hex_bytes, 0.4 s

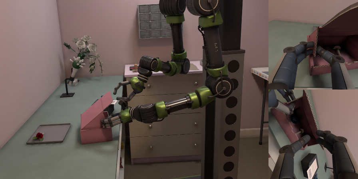R -109 421 1384, -90 39 -20, -42 -89 16, 15, tips 0 -17 145, 12 16 146, -12 15 146. L -173 512 1248, -96 27 1, 1 0 100, 0, tips 0 10 144, 12 -5 143, -12 -6 146. Base. Camera 614, -1 27 96, 100 5 0

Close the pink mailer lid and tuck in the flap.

92088C842887813524DFE8008008008008008008008008007FE7FD804800800800FFF800800800800800800800800800800800800
